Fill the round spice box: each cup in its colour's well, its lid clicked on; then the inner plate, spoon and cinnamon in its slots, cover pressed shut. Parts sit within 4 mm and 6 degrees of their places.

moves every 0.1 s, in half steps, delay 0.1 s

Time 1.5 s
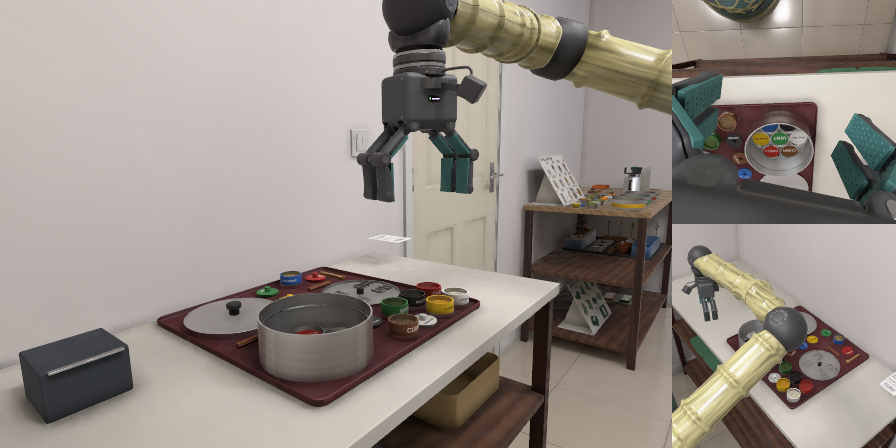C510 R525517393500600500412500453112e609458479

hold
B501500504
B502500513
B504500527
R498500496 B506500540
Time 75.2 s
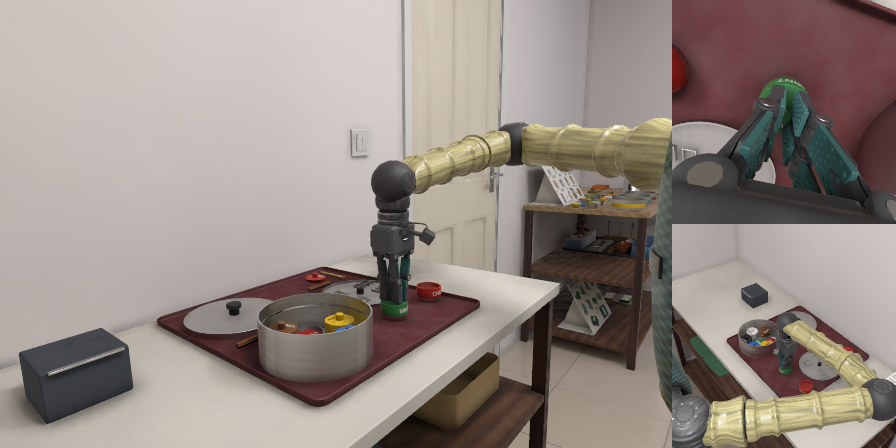C510 R527577473500600501432501427009e617503550

R499502498e501510502
R495476494
R488448486
R469430467
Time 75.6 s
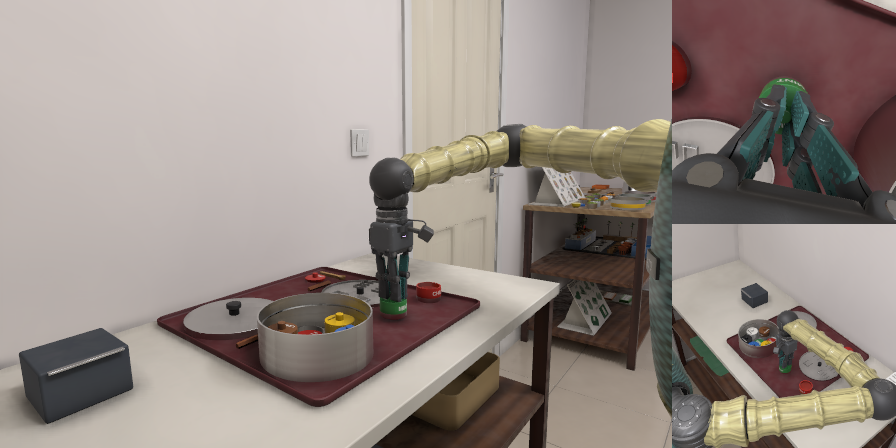C510 R526572472501600501432501427009e616502549

R450430447
R436438439
R433442436e417474462
R434446435e420476459
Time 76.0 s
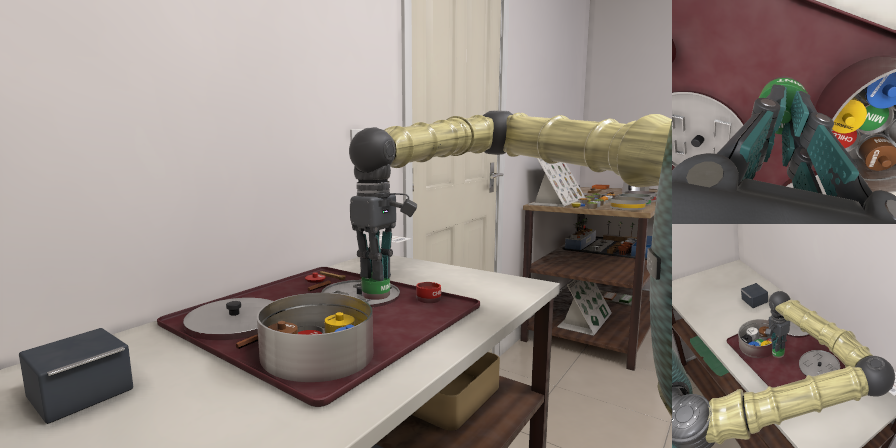C510 R515559462501600501432501427009e604495544

R433452433e420474454
R430466431
R426484428
R431506432
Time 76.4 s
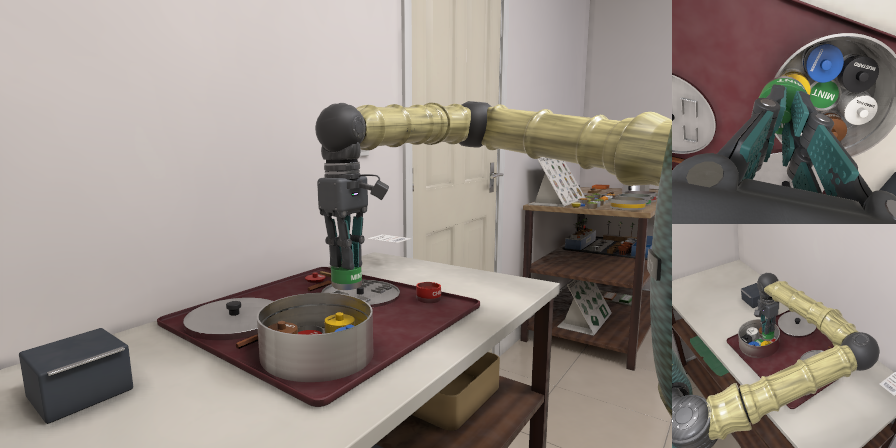C510 R498550445501600501432502427009e581489530

R440520441
R459522461
R475514477
R490506489
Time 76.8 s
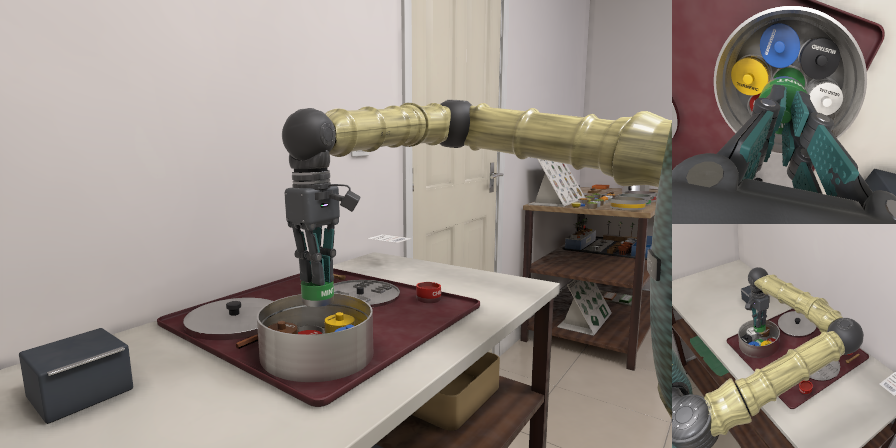C510 R488554436501600501432502427009e570490522

hold
hold
hold
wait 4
R500514500
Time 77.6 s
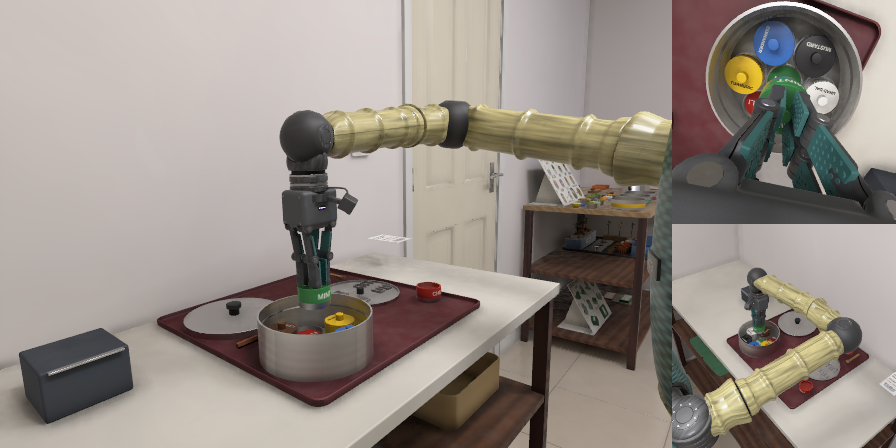C510 R488554435501600501432501427009e569490522

R500532500e497526504
R500556500
R500572500
R500570500
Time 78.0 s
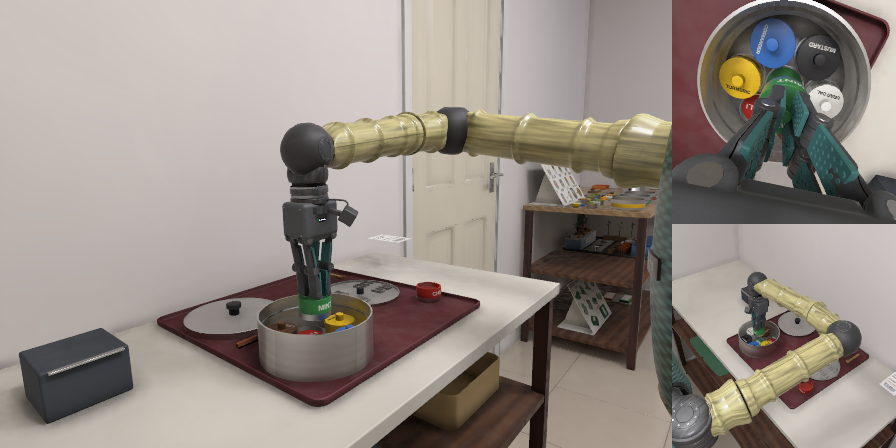C510 R488561435501600501432501427009e569495522

R500556500
R500540500
R502528499
R502512499
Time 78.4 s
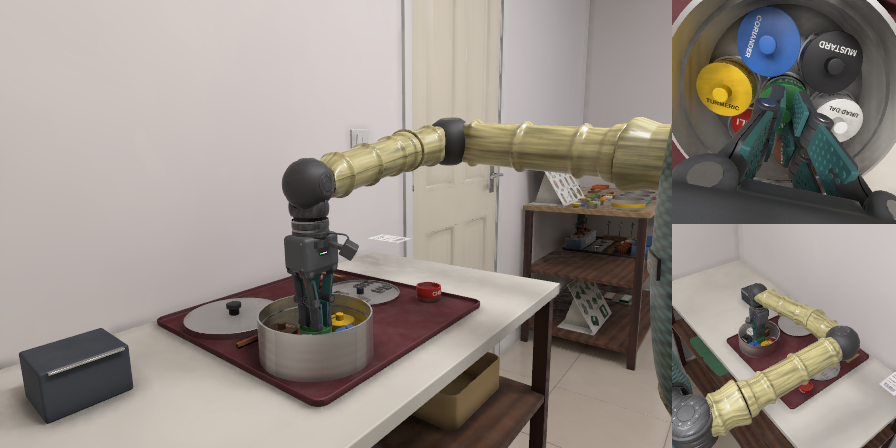C510 R488574436501600501432501427009e568500522

hold
hold
R499504498500500500510
R499504498500500500508
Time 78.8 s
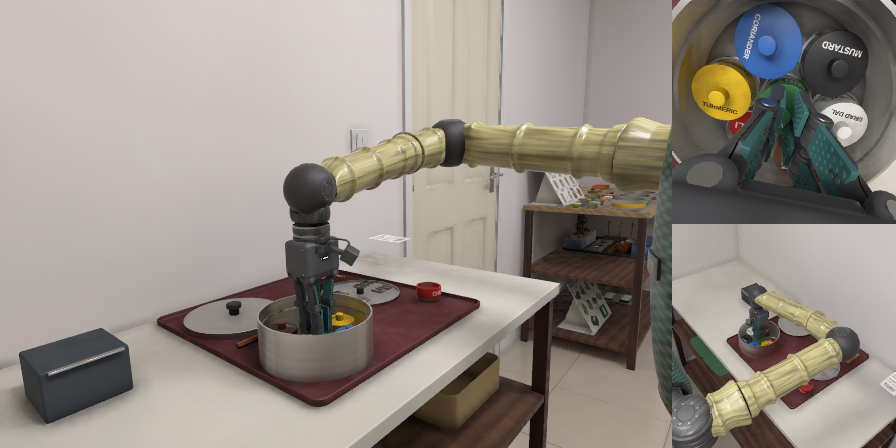C510 R488575436500600501432501427011e568501522

hold
hold
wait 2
R500498500
R500486500
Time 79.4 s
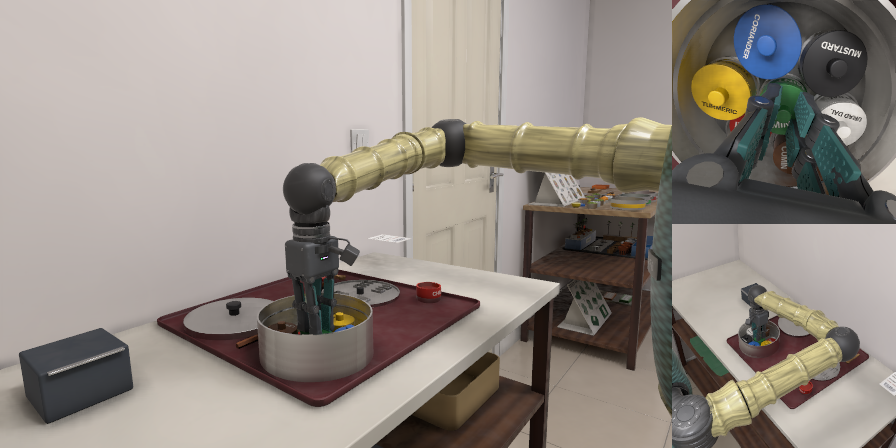C510 R488575435500600501432501427017e568501522

R498470510
R499454528500504500500e518484513
R498454553500508500513
R497464581500510500500
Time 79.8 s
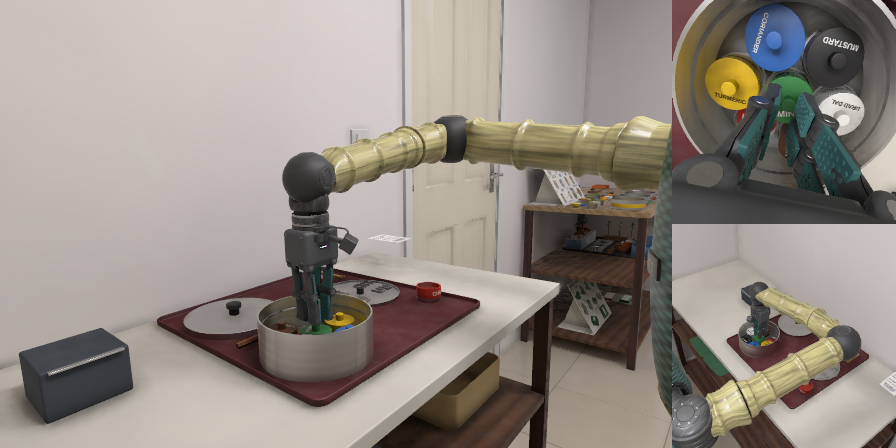C510 R487568440500600501430501428017e572498525

R496474595500512500500
R495482602500514500500
R494492605500516500500e550506535
R495500607500516500500e549512533
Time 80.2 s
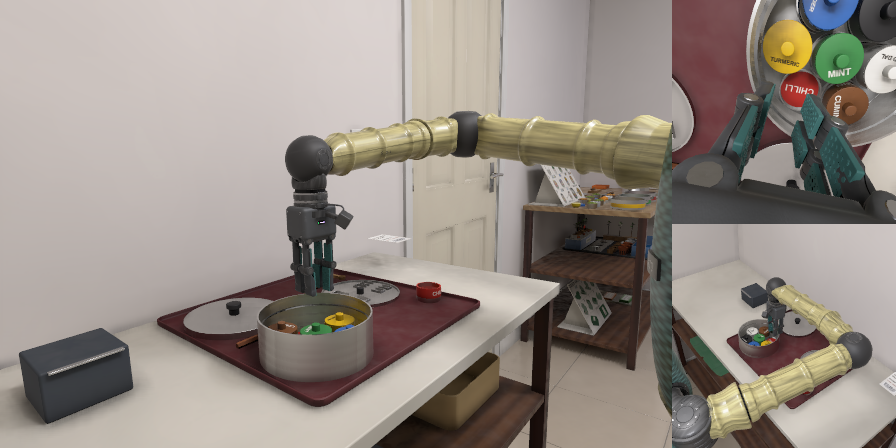C510 R486563461500600500424500435030e583496533

R496508604500514500500e544510529
R496510604502514499500e540508524
R494514605503514501500e536510522
R493516603501514502500e535510520
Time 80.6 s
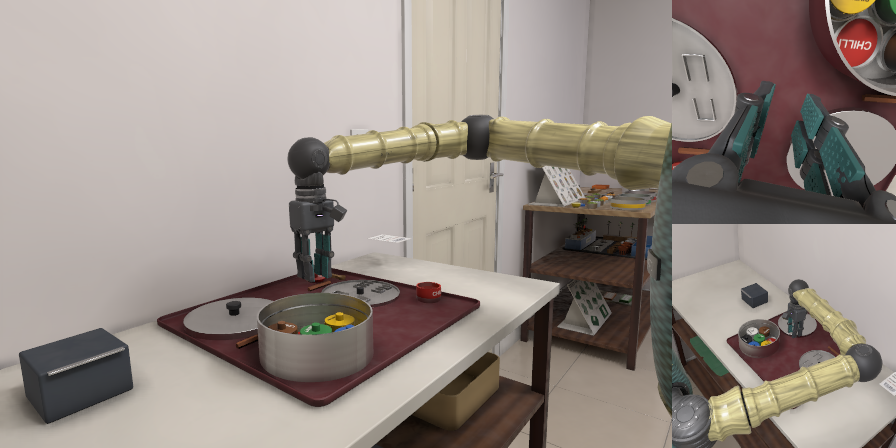C510 R486565484501600500417501444030e593499539

R495514602500514500500e532510517
R496514604502514499500e528510515
R494514605503514501500e525514514
R494514605501514502500e522510511
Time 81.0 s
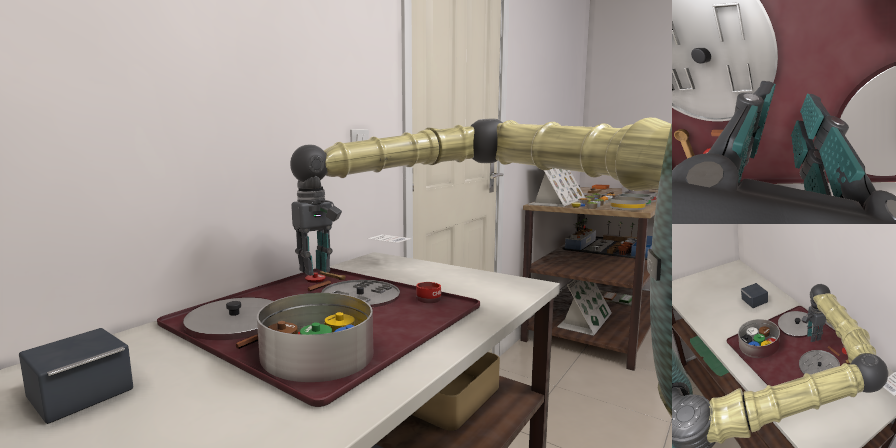C510 R484568507501600500412501453030e599502542

R496514604500514500500e518508509
R495514602502514499500e514510506
R495514598503514501500e512510505
R494514589501514502500e506508503
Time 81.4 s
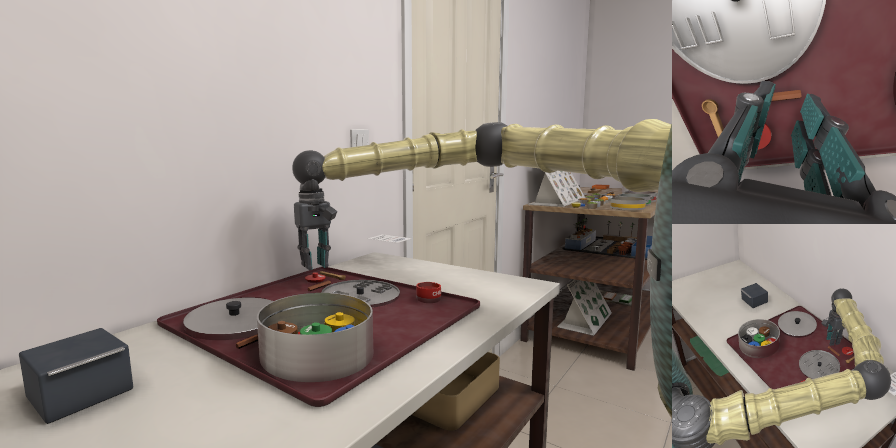C510 R483571530501600500407501463030e602504544

R497508572501510502500e504508503
R497506547503506501500
R499504523502504499500
hold
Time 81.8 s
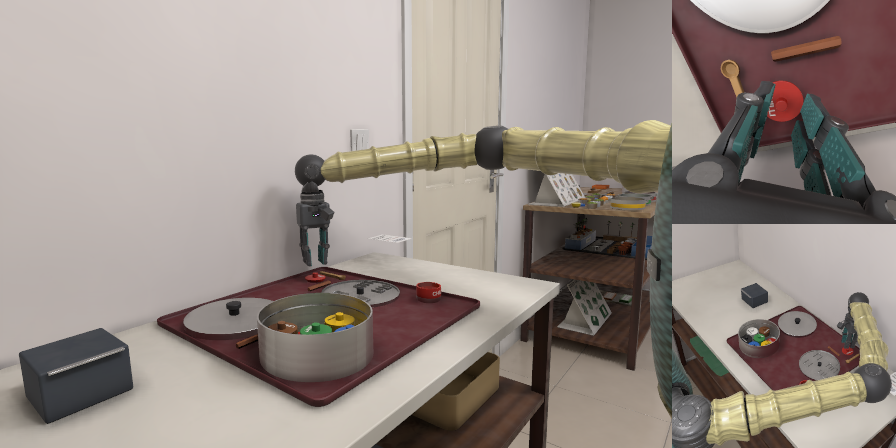C510 R483574544500600500405500470030e602505544

hold
hold
hold
hold
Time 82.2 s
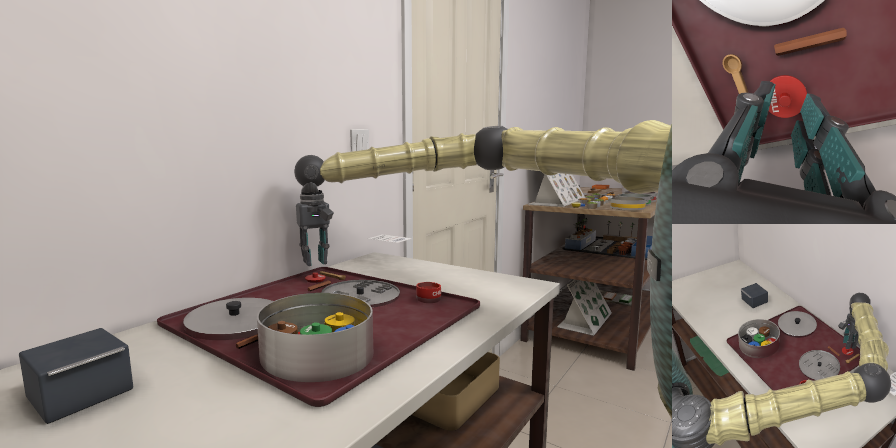C510 R483574544500600500405500470030e602505544

hold
R499498498
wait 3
R499508498500500500494
R499522498
R499536498
R499544498
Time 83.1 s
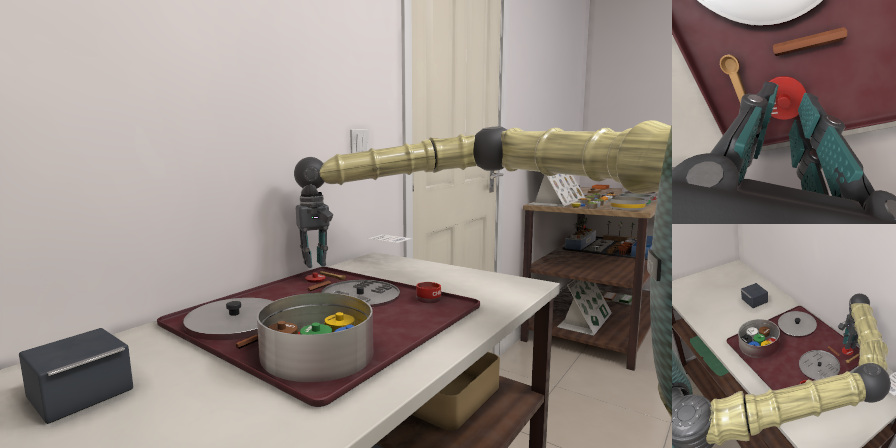C510 R483576544500600500405500470024e601506544

R499534498
R500518500
R500506500
hold
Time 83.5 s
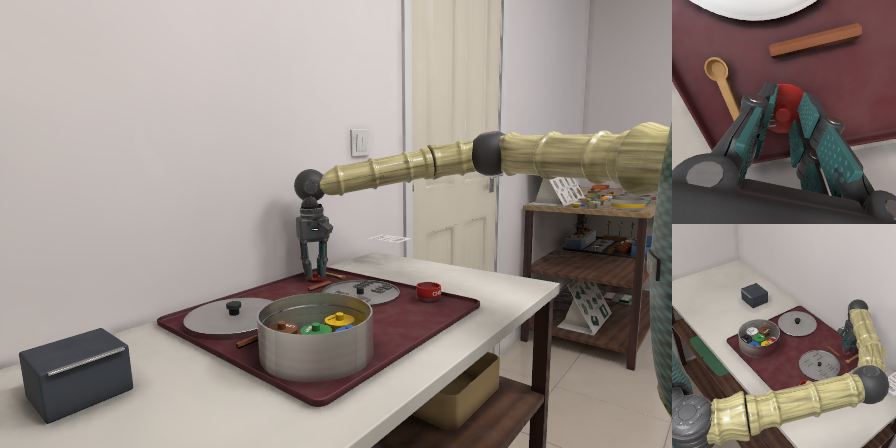C510 R482583544501600500405501470024e601509544

R499500498500500500476
hold
hold
hold
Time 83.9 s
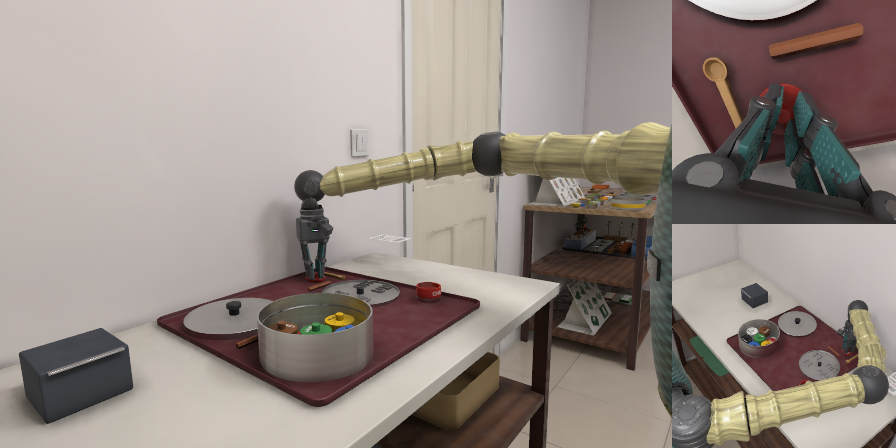C510 R482583544501600500405500470010e601509544

R502496499
R503486496
R510474493
R531468477
